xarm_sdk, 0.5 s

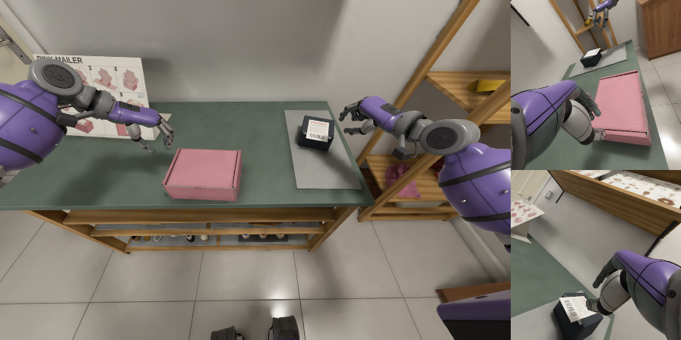R 559 -336 942, 56 20 -81, 76 27 59, 12, tips 15 27 124, 16 64 125, 6 44 73, -10 40 65. L 576 205 911, -6 -4 -100, -33 94 -2, 24, tips 15 -28 124, 21 -66 125, 4 -66 125, -13 -67 122. Base. Head -9 52. Camera 173 -11 1266, 61 -9 -78, -15 -99 0
right.set_servo_cartesian([558.9, -336.4, 942.3, 143.7, 0.0, 109.9])
right.set_gripper_position(103)
right.move_thumb(15.3, 27.4, 123.8)
right.move_index(16.0, 64.5, 124.6)
right.move_middle(6.3, 43.6, 73.4)
right.move_ring(-10.1, 40.2, 65.2)
left.set_servo_cartesian([576.0, 204.9, 911.1, -178.8, -4.0, -160.9])
left.set_gripper_position(209)
left.move_thumb(14.9, -27.7, 124.1)
left.move_index(21.1, -66.3, 125.2)
left.move_middle(4.0, -66.4, 125.1)
left.move_ring(-12.5, -67.1, 121.7)
base.move(0.0, 0.0, 0.0)
head.move(-8.6, 51.7)

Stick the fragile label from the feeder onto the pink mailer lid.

right.set_servo_cartesian([564.5, -336.7, 866.0, 122.4, -0.4, 110.1])
right.set_gripper_position(128)
right.move_thumb(15.2, 26.9, 124.0)
right.move_index(15.5, 66.7, 125.3)
right.move_middle(6.3, 43.8, 74.9)
right.move_ring(-10.1, 39.6, 65.8)
left.set_servo_cartesian([575.9, 204.9, 910.9, -178.8, -4.0, -160.8])
left.set_gripper_position(213)
left.move_thumb(14.9, -27.3, 124.2)
left.move_index(21.0, -66.5, 125.3)
left.move_middle(4.0, -66.6, 125.1)
left.move_ring(-12.5, -67.0, 121.7)
base.move(0.0, -0.2, 0.0)
